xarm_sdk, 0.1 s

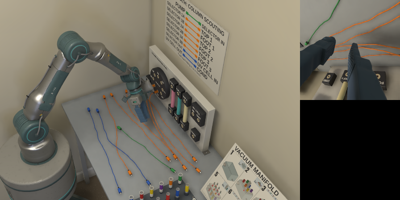R 571 -128 111, 7 -43 -90, 77 60 -22, 30. Base. Camera -201 -1169 1451, 44 58 -69, 79 -61 0
arm.set_servo_cartesian([570.5, -128.3, 110.7, -166.0, 21.6, 133.3])
arm.set_gripper_position(282)
base.move(0.0, 0.0, 0.0)

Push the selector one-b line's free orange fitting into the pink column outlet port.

arm.set_servo_cartesian([564.6, -172.2, 105.7, -172.8, 22.0, 123.7])
base.move(-0.1, 0.0, 0.0)
